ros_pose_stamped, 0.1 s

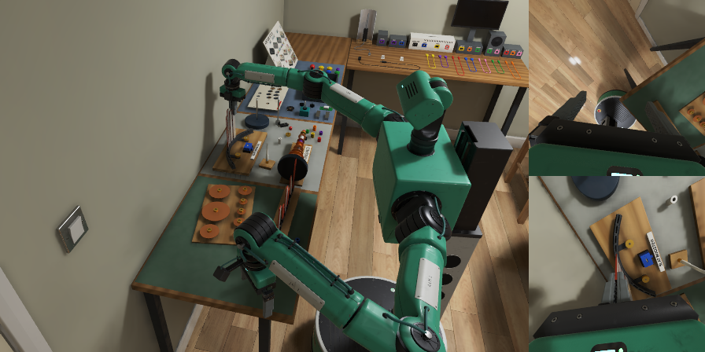R 730 -591 187, 0 0 -100, -91 42 0, 3. L 499 455 284, 0 0 -100, 55 -84 0, 110. Base. Camera 424 1045 1116, 8 -78 -62, -99 -10 1
right_pose: {position: {x: 0.7297, y: -0.5909, z: 0.1872}, orientation: {x: -0.539, y: 0.842, z: 0.001, w: 0.000}}
right_gripper: {position: 0.0027}
left_pose: {position: {x: 0.4987, y: 0.4555, z: 0.2844}, orientation: {x: 0.958, y: 0.287, z: -0.001, w: 0.000}}
left_gripper: {position: 0.1100}
base: {forward: 0.0000, left: 0.0000, turn_left: 0.000}

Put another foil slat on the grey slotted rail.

right_pose: {position: {x: 0.7296, y: -0.5913, z: 0.1863}, orientation: {x: -0.539, y: 0.842, z: 0.002, w: 0.001}}
right_gripper: {position: 0.0005}
left_pose: {position: {x: 0.4986, y: 0.4554, z: 0.2845}, orientation: {x: 0.958, y: 0.287, z: -0.001, w: 0.000}}
